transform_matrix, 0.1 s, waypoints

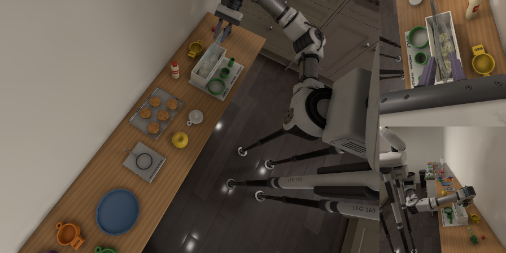R 649 -303 1074, 8 63 -77, 99 -12 1, 28. Base. Camera 527 347 1700, 10 -30 -95, -91 -41 3
matrix: 0.088 0.993 0.082 0.649 0.769 -0.120 0.628 -0.303 0.633 0.008 -0.774 1.074; gripper: 0.028
base: 0.000 0.000 0.000

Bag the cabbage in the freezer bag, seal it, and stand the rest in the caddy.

matrix: 0.097 0.991 0.087 0.649 0.767 -0.130 0.628 -0.305 0.634 0.006 -0.773 1.074; gripper: 0.000
